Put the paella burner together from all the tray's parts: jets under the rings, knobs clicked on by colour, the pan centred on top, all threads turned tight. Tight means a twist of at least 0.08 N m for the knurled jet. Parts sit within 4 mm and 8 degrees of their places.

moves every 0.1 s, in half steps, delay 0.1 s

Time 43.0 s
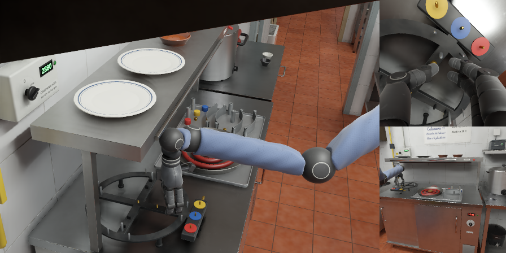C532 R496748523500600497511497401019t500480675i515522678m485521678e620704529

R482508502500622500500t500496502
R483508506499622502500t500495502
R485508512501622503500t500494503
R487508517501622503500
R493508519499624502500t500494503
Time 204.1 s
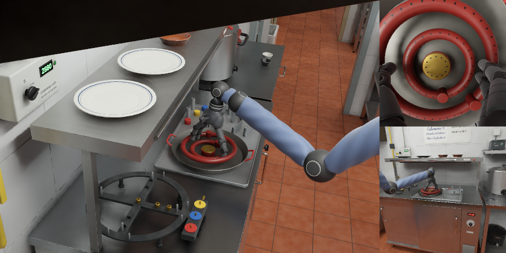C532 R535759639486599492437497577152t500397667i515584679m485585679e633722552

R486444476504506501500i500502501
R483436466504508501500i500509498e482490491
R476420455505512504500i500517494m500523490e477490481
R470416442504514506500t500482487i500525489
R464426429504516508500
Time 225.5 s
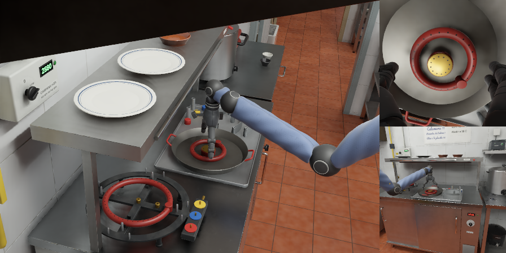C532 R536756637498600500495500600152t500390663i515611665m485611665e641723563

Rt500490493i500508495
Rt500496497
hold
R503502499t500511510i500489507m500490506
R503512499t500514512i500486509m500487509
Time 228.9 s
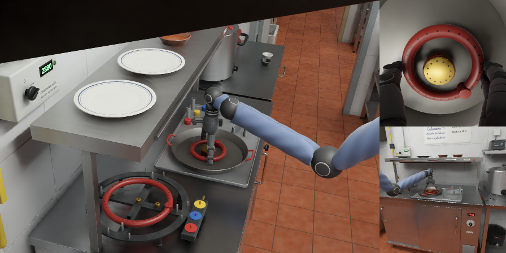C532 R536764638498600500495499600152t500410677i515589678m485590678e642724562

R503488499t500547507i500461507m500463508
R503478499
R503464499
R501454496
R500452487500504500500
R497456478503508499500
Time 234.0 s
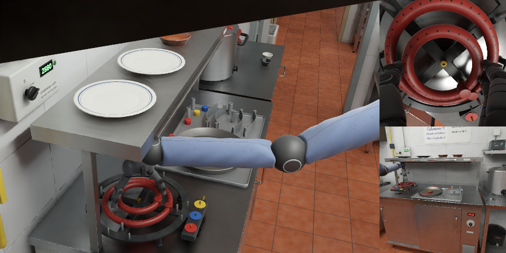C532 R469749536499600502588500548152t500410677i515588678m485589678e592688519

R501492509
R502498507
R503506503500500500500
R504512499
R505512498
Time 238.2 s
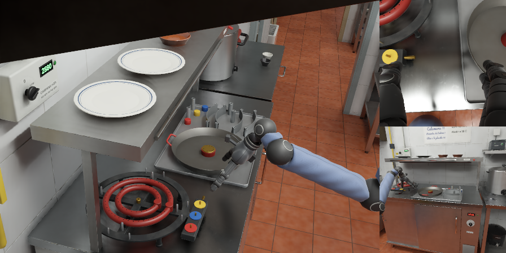C532 R547745570452586517534501594152t500406676i515593677m485592677e686746546

hold
R503498499
hold
hold
R504496499
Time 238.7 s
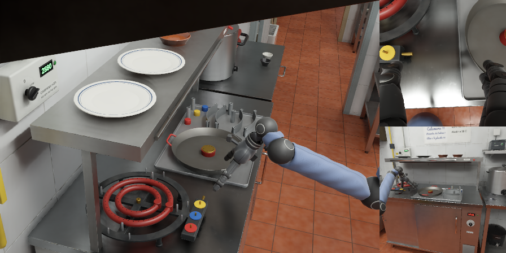C532 R547745570453587517534500594152t500406676i515593677m485592677e687746547

hold
hold
hold
B502500499
B508501497
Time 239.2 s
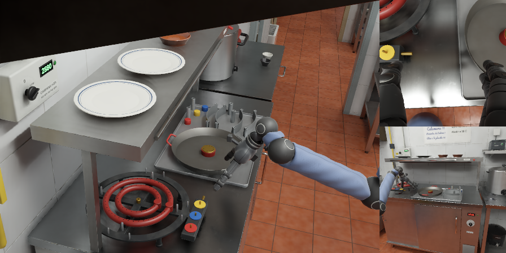C532 R548745570453587517534500594152t500406676i515593677m485592677e686746547

B517503494
B527504491
B535504489
B542505486
B547506484
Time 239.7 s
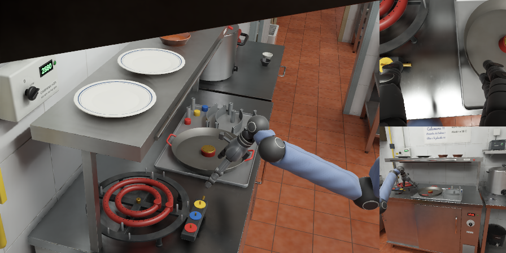C532 R537745574454587519538500593152t500406676i515593677m485592677e675746546

B552506483
B554506482
B554506482
B553506482
B551506483
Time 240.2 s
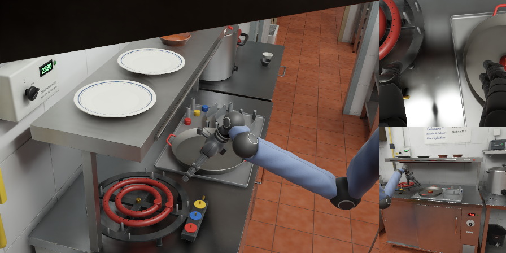C532 R517745582455587522544500590152t500406676i515593677m485592677e653746545

B546506485
B540505487
B532504489
B524503492
B515502495
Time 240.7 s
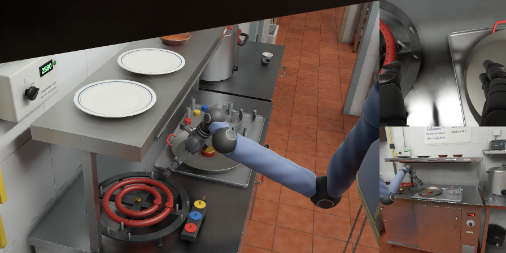C532 R504746588456587524548500588152t500406676i515593677m485592677e639746545

hold
hold
R506496502500500500500t500502501i500498501m500502500
R523498525497502497500t500511501i500489501m500493502
R542502554495504492500t500514501i500487501m500489502
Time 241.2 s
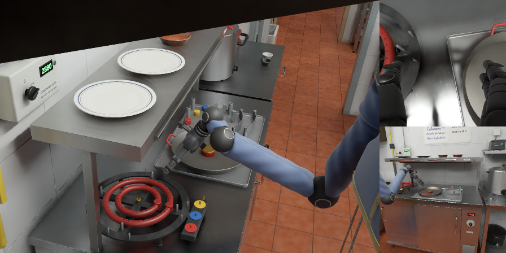C532 R505745591457587523549501587152t500409677i515589678m485592677e638746545

R559506577493506489500i500488500m500489501
R567510591494508487500t500509499i500490499m500489499
R571512596495510485500t500507499i500489499m500490499
R571512596493510485500t500506500i500489500m500489500
R571518598493510485500t500506500i500488500m500487500
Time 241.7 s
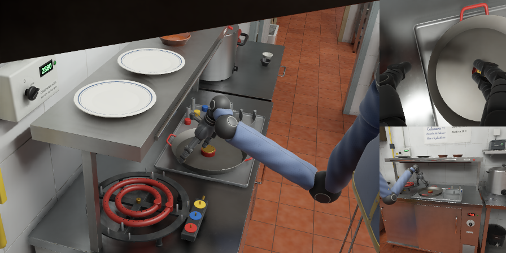C532 R522749615469593520555500584123t500426677i515570678m485573678e641744553

R566522592492510486500t500506500i500487500m500487500
R562528582494510487500t500507500i500488500m500488500
R553526570493510489500t500507500i500488500m500488500
R532514541t500508500i500488500m500487500
R512502513t500509500i500490500m500488500e497496509
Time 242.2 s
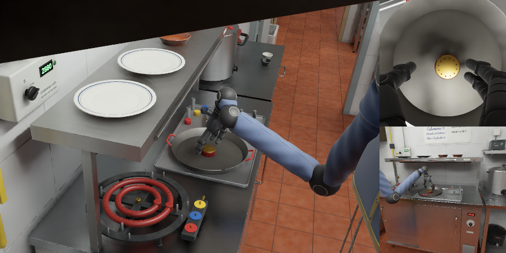C532 R536756635479597515561501579095t500436677i515552678m485554678e642742558

Rt500509500i500495500m500495500
Rt500510500i500497500m500495500
Rt500509500
Rt500510500
R499496497t500508499i500492499m500492499
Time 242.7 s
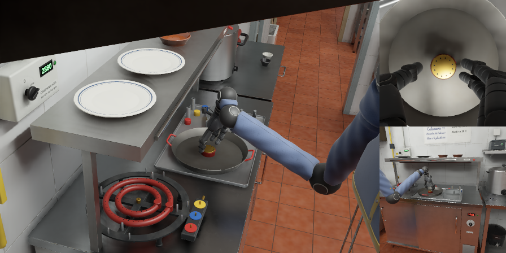C532 R536756635480597516561500579074t500450677i515546678m485546678e643742560

Rt500502500i500499500m500499500
R499496497t500508499i500494500m500494500
R501496498t500500501i500503501m500503501
Rt500499500
Rt500497500
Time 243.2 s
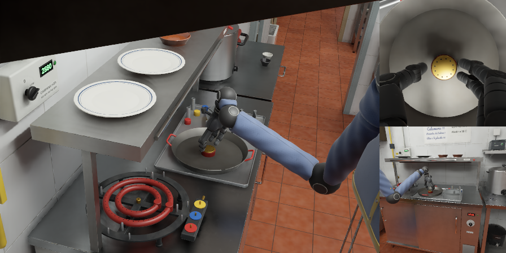C532 R536756635480597516561500579066t500455677i515543678m485544678e642742560

Ri500502500
hold
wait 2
R503510497
R505524498
R505528498
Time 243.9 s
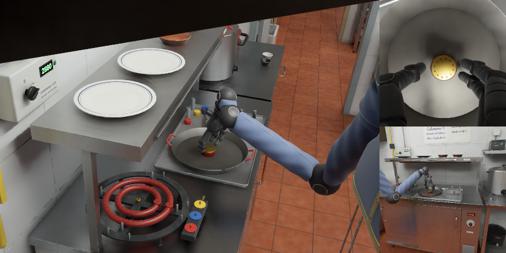C532 R536759635480597516561500579069t500454676i515545678m485545678e642743557

R503522499
R503512499
hold
hold
hold
hold
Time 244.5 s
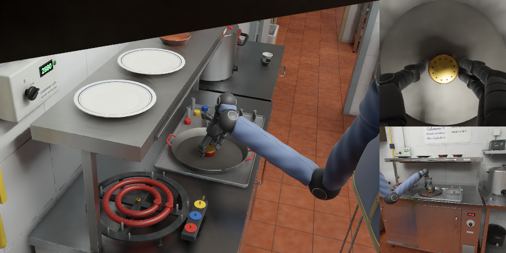C532 R536763635480597516561500579069t500454676i515545678m485545678e641744554

Rt500504500i500496500m500496500
Rt500505500i500495500m500495500
Rt500505500i500495500m500495500
Rt500505500i500495500m500495500
Rt500505500i500495500m500495500
Rt500505500i500499500m500499500
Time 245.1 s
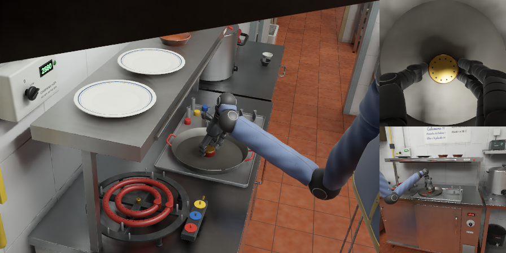C532 R536763635480597516561500579056t500460677i515539679m485539679e641744554

Rt500502499i500498499m500498499
Rt500506499i500495499m500494499
Rt500510498i500490498m500490498
Rt500512498i500490498m500490498
R498492493i500490498m500489498
R487478465507498505500t500512497i500490498
R474462437512496509500
R463450410517494511500
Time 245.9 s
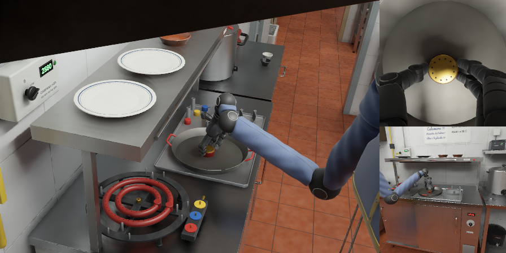C532 R534760631478596518560499580054t500462676i515538678m485538678e644744553

R457442401521492512500
R454442394523492513500
R448442392522492515500
R446446391524490517500
R446450393523490519500e517460581
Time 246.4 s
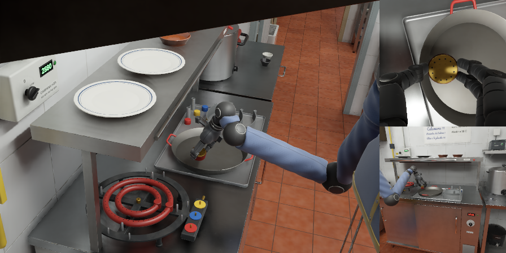C532 R522747604466587535556489582054t500462676i515538678m485538678e657738570

R453462408519490518500e504460572
R459470425515490518500e490468552
R460474430513490517500e480470544
R455478424511486521500e478482524
R445482412509482527500e482512485
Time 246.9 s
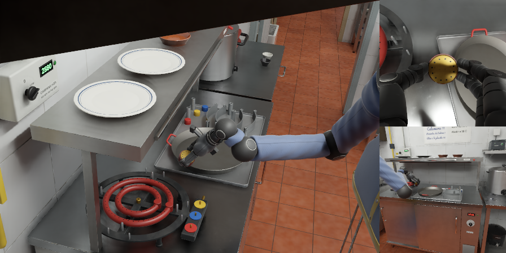C532 R511741584451574546551482584054t500462676i515538678m485538678e653719598

R440488401506480525500e499562421
R439488405503480522500e522598370
R445490416498480516500e538610344
R459490438495484509500e538592356
R470490459493488502500e529578357
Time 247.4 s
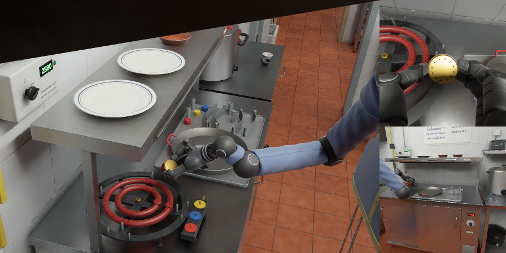C532 R495739563432563538540488591054t500462676i515538678m485538678e653733578

R475494470492488499500e517576344
R474496471492488497500e502572332
R473498469491490495500e480562327
R465498462490490488500e441548329
R454498451489488479500e402534338
